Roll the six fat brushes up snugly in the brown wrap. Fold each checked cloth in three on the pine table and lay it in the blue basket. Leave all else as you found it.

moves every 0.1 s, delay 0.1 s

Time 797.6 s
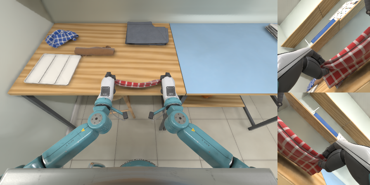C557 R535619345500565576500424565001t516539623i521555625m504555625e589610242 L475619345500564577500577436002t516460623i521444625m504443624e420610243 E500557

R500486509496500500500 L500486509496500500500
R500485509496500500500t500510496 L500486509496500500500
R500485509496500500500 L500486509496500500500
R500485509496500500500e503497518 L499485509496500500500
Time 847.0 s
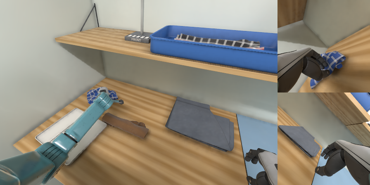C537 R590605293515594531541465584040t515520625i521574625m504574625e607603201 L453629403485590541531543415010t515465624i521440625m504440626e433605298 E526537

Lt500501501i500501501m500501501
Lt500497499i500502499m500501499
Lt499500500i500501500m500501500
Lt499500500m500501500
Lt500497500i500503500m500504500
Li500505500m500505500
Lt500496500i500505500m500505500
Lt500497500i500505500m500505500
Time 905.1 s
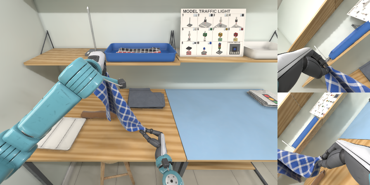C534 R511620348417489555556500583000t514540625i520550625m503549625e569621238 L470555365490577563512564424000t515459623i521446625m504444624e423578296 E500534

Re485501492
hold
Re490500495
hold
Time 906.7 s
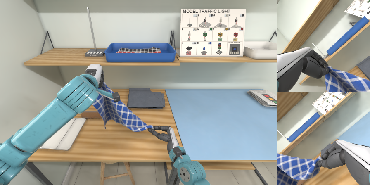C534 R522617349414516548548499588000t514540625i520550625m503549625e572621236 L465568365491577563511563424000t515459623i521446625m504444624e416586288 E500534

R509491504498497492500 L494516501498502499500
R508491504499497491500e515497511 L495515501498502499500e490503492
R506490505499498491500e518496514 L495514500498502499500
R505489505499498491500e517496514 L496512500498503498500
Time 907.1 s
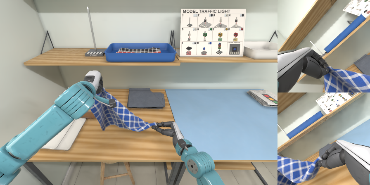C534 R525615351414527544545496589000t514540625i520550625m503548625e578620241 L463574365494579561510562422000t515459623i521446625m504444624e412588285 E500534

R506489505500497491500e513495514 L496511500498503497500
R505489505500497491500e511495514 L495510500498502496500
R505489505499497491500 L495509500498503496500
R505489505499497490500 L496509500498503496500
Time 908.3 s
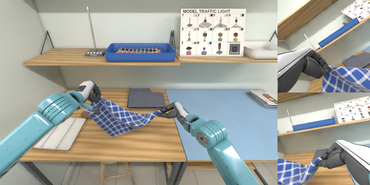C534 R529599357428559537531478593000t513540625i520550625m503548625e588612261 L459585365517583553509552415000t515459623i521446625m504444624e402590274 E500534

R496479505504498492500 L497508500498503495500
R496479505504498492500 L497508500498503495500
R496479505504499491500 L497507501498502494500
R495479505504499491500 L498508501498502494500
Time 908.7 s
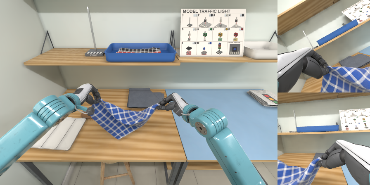C534 R528589359436566540524468592000t513540625i520550625m503549625e588608269 L458589365528582550510549413000t515459623i521446625m504444624e400591271 E500534

R495479505504498492500 L500508501498502494500
R496479504504498492500 L500508501498501495500
R496479504504499491500 L501509501498501495500
R495478504504499491500 L501509501498501494500
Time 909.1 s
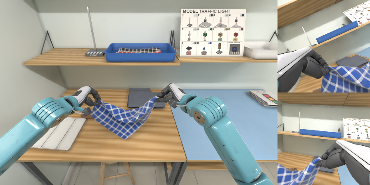C534 R526581361443571542518461590000t513540625i520550625m503549625e587602277 L458592365534581547512546412000t515459623i521446625m504444624e399592270 E500534

R493478504504499492500 L502509501497501494500
R493478504504499492500 L502509501497501494500
R492478503504499492500 L502509501498501494500
R491477502504500493500 L502509501498501494500
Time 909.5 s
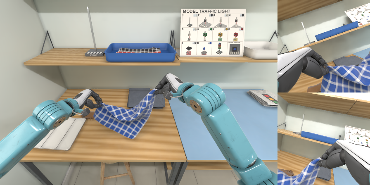C534 R524571363453575546511453588000t513541625i520550625m503549625e585596284 L459597365543579543515541410000t515459623i521446625m504444624e400593268 E500534

R490477502505500493500e495483516 L502509501497500494500
R490477502505500493500 L502509501497500494500
R491477501505500493500 L503509501498501494500
R490476501505500493500 L502510501498501494500
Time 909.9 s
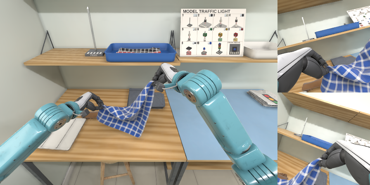C534 R520561364461576552506446584000t513541625i520550625m503549625e582589291 L461600366551577539517536408000t515459623i521446625m504445624e400595267 E500534

R490477502505500493500 L502509501498501494500
R491479502504500494500 L502508501498500495500
R492482501504500495500 L502508500498500496500e499500499
R494487501503500496500 L501506500498501497500
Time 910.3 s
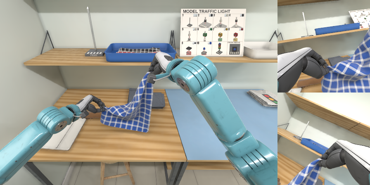C534 R516552365468576557501441580000t513541625i520550625m503549625e578583296 L462604366557574537519531407000t515459623i521446625m504445624e401596266 E500534

R496492501502500497500 L500503501499500498500
R498496500
L501500500500500499500
hold
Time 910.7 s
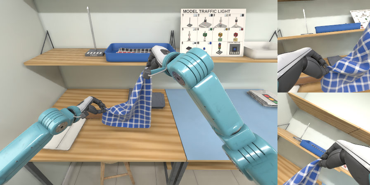C534 R515550365470576558499439579000t513541625i520550625m503549625e577581297 L462605366558573536520530407000t515459623i521446625m504445624e401596266 E500534

hold
hold
hold
hold
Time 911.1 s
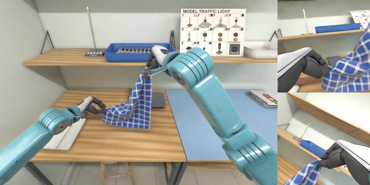C534 R515550365470576558499439579000t513541625i520550625m503549625e577581297 L462605366559572536520530407000t515459623i521446625m504445624e401596266 E500534

hold
hold
hold
hold
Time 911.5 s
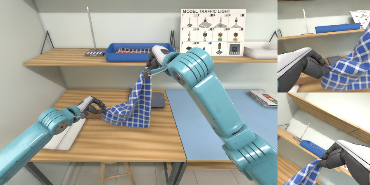C534 R515550365470576558499439579000t513541625i520550625m503549625e577581297 L462605366559572536520530407000t515459623i521446625m504445624e401596266 E500534

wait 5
L502503500
L504506500499500499500
L507510500498500498500
L509513500498500498500
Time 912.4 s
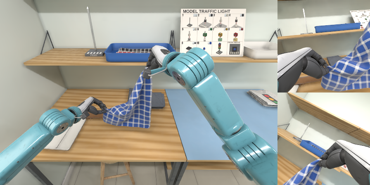C534 R515550365470576558499439579000t513541625i520550625m503549625e577581297 L463606366559572535520529407000t515459623i521446625m504445624e402597266 E500534

L512516500498499497500
L513517500498499496500
L514518500497499496500
L513519500497499497500
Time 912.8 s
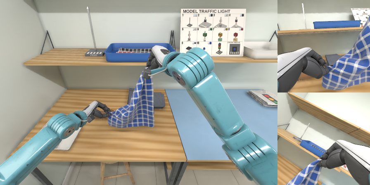C534 R515550365470576558499439579000t513541625i520550625m503549625e577581297 L468613366563570534522525406000t515459623i521446625m504445624e407601266 E500534

L512517500498499497500
L510514500498500497500
L507511500
L505507500499500499500
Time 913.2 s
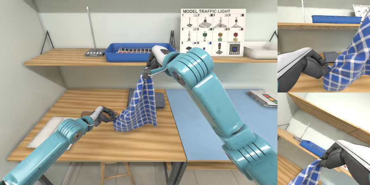C534 R515550365470576558499439579000t513541625i520550625m503549625e577581297 L474620366566569531524520405000t515459623i521446625m504445624e411604266 E500534

L503504500
hold
hold
hold
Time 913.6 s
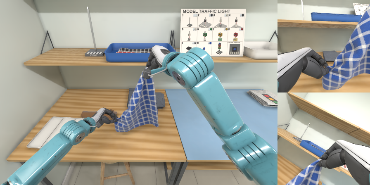C534 R515550365470576558499439579000t513541625i520550625m503549625e577581297 L474621366566569531524520405000t515459623i521446625m504445624e412604265 E500534

hold
Lt501495498i499504498
Lt500502500i500499500m500496501
Lt500509501i500492500m500492501
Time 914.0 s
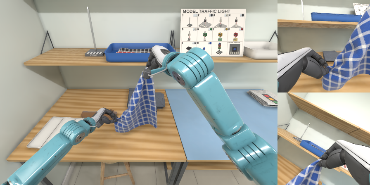C534 R515550365470576558499439579000t513541625i520550625m503549625e577581297 L474621366566569531524520405000t515459623i521445625m504445624e412604265 E500534

Lt500511502i500490501m500491502
Lt500509501m500494501
hold
Li500499500
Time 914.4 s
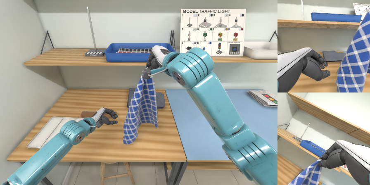C534 R515550365470576558499439579000t513541625i520550625m503549625e577581297 L474621366566569531524520405019t515469624i521436626m504436625e412604266 E500534

hold
Lt500505500i500496500m500496500
Lt500508500i500493500m500493500
hold
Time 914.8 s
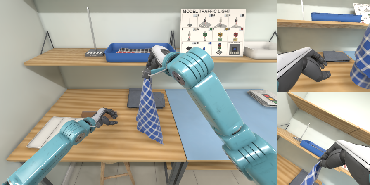C534 R515550365470576558499439579000t513541625i520550625m503549625e577581297 L474621366566569531524520405024t515473624i521434626m504433625e412604266 E500534

Li500496500
hold
hold
hold
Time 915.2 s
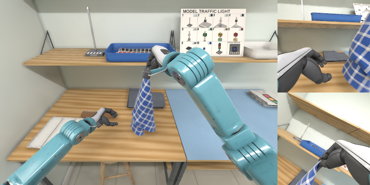C534 R515550365470576558499439579000t513541625i520550625m503549625e577581297 L474621366566569531524520405035t515478624i521428626m504429625e412604266 E500534

hold
hold
hold
L499499499500499499500t500505500i500495500m500494500
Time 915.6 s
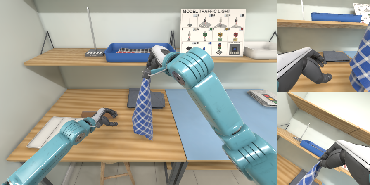C534 R515550365470576558499439579000t513541625i520550625m503549625e577581297 L474621366566569531524520405035t515478624i521428626m504429625e412604265 E500534

L497499498499499497500t500508500i500492500m500492500
L496498497499499495500
L494498496499499494500i500497500
L493498494498499493500
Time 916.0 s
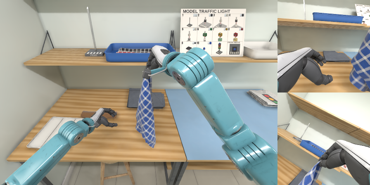C534 R515550365470576558499439579000t513541625i520550625m503549625e577581297 L473620365570565531527517405050t515485624i521421626m504421625e411605263 E500534

L492497493498499492500
L492496494499499491500
L491497494498498491500
L491497494498498492500
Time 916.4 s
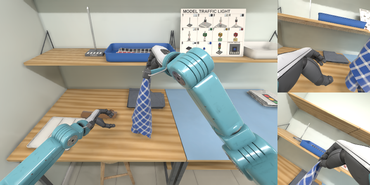C534 R515550365470576558499439579000t513541625i520550625m503549625e577581297 L470619362576556531531511405050t515486624i521421626m504421625e407605260 E500534

L492498493498499492500
L492497493498499491500
L492497494498498491500
L493498494499499492500
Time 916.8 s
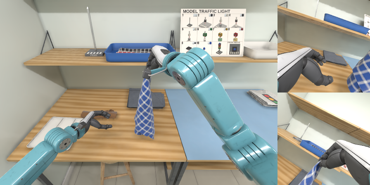C534 R515550365470576558499439579000t513541625i520550625m503549625e577581297 L466617359582547532534504406050t515486624i521421626m504421625e404605256 E500534

L494498494499499493500
L496498496499499495500
L497499498499499497500
hold
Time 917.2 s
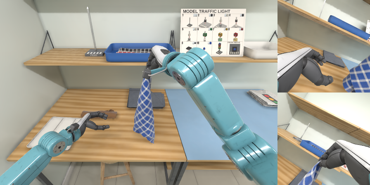C534 R515550365470576558499439579000t513541625i520550625m503549625e577581297 L464616358585541532535500406050t515486624i521421626m504421625e402604253 E500534

hold
hold
hold
hold
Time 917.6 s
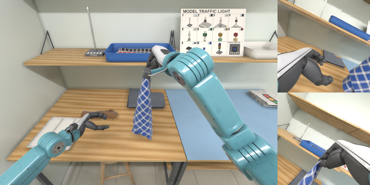C534 R515550365470576558499439579000t513541625i520550625m503549625e577581297 L464616358585541532536500407050t515486624i521421626m504421625e402604253 E500534

hold
hold
hold
hold
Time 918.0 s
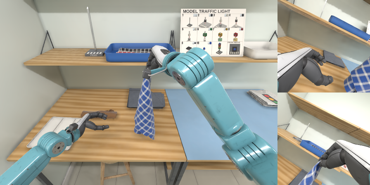C534 R515550365470576558499439579000t513541625i520550625m503549625e577581297 L464616358585541532536500407050t515486624i521421626m504421625e402604253 E500534

hold
hold
hold
hold
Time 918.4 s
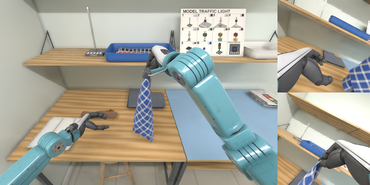C534 R515550365470576558499439579000t513541625i520550625m503549625e577581297 L464616358585541532536500407050t515486624i521421626m504421625e402604253 E500534

hold
hold
hold
hold
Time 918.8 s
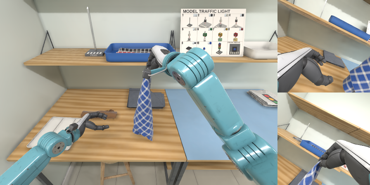C534 R515550365470576558499439579000t513541625i520550625m503549625e577581297 L464616358585541532536500407050t515486624i521421626m504421625e402604253 E500534

hold
hold
hold
hold
